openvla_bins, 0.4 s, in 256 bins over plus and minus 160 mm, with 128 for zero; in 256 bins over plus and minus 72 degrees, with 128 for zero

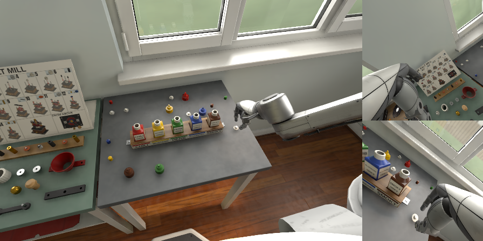R 249 10 766, 0 63 78, -22 -76 61, 16, tips 15 28 134, 17 73 136, 6 47 81, -11 43 71. L -589 -35 250, 0 63 78, 23 76 -61, 104, tips 9 10 133, 25 -112 135, 7 -113 135, -11 -113 131. Base. Head -13 51. Camera 655, 0 -63 -78

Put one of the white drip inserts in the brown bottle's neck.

128 127 128 128 128 128 21 129 134 127 129 124 127 128 128 126 128 128 128 128 128 128 128 128 128 255 128 128 128 128 128 128 128 128 128 128 128 128 128 128 128 128 128
